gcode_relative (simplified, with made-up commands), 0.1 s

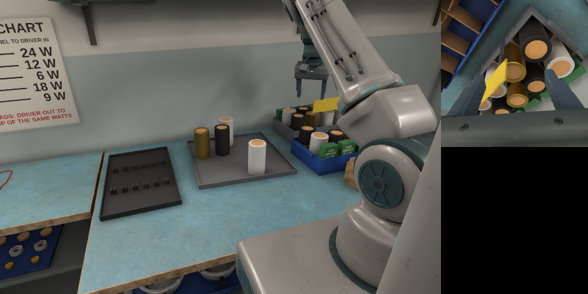R 671 -254 205, 18 -20 -96, 71 70 -1, 74. Base. Camera -161 333 486, 86 -24 -45, -28 -96 -3

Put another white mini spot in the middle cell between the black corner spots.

G91 G1 X7.9 Y23.1 Z-0.3 A0.3 B0.5 C-1.1 S74.2
